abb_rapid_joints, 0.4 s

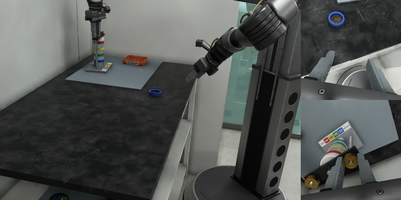R joints 74 56 -86 48 -77 0 140, 515 -623 983, 0 0 -100, 85 53 0, 26. L joints 60 9 -123 111 -9 -46 -104, 298 -92 895, 17 -63 -76, -97 -26 0, 62. Torso joints 900. Base. Camera 1145 935 1348, -49 -78 -39, -86 51 4
T_ROB_R: MoveAbsJ [73.8,56.5,-86.1,48.2,-76.8,-0.3,139.5], vmax, fine, tool0;
T_ROB_R: g_MoveTo 25.8;
T_ROB_L: MoveAbsJ [59.6,9.0,-122.6,111.1,-8.8,-46.0,-103.8], vmax, fine, tool0;
T_ROB_L: g_MoveTo 62.0;
Set_torso [900.1];
Set_base [0.0,0.0,0.0];

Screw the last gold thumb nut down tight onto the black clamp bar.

T_ROB_R: MoveAbsJ [74.5,56.4,-88.1,48.3,-76.0,0.8,149.6], vmax, fine, tool0;
T_ROB_R: g_MoveTo 36.8;
T_ROB_L: MoveAbsJ [59.6,9.0,-122.6,111.1,-8.9,-46.0,-103.7], vmax, fine, tool0;
